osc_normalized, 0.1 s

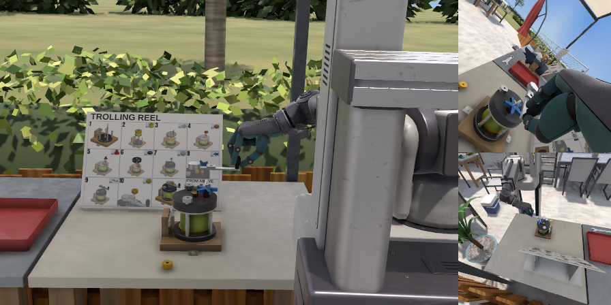R 504 322 219, 3 39 -92, -8 92 39, 9, tips 16 35 121, 23 60 122, 5 59 123, -8 29 64, -17 31 57. Base. Camera -757 324 621, 96 2 -29, 3 -100 3

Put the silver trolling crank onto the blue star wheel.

[-0.005, 0.019, -0.044, 0.001, -0.007, -0.004, 1.00, 0.000, 0.000, 0.000, 0.000, 0.000, 0.000, 0.002, -0.002, -0.006, 0.000, 0.000, 0.000, 0.000, 0.000, 0.000, 0.000, 0.000, 0.000]
